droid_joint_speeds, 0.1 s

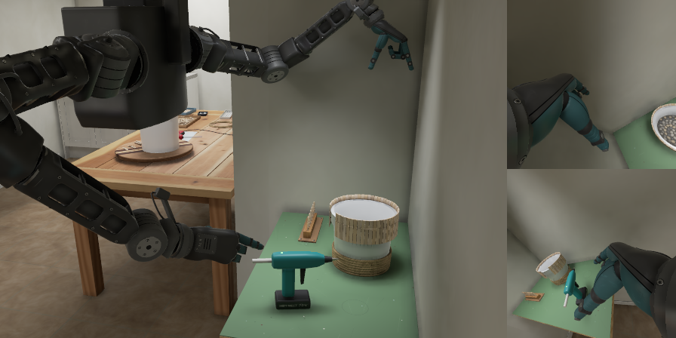R joints 62 95 -123 130 -118 -21 -124, 295 -228 273, 3 86 -52, 100 -4 -1, 72, tips 15 -12 123, 15 105 124, 6 43 75, -10 40 66. L joints 59 56 -24 89 60 -91 11, 605 443 569, -1 1 -100, -100 3 1, 72, tips 15 12 123, 16 -105 124, 6 -43 75, -10 -40 66. Torso joints 664. Camera 570 -1093 735, -24 92 -31, 97 25 -2

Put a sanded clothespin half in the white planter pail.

[0.00, 0.01, 0.01, 0.01, -0.02, 0.01, 0.02, 0.26, 0.000, 0.000, 0.000, 0.000, 0.000, 0.000, 0.000, 0.000, 0.000, 0.000, 0.000, 0.000, -0.37, -0.13, 0.10, 0.23, -0.12, 0.09, -0.05, 0.26, 0.000, 0.000, 0.000, 0.000, 0.000, 0.000, 0.000, 0.000, 0.000, 0.000, 0.000, 0.000, -0.003]
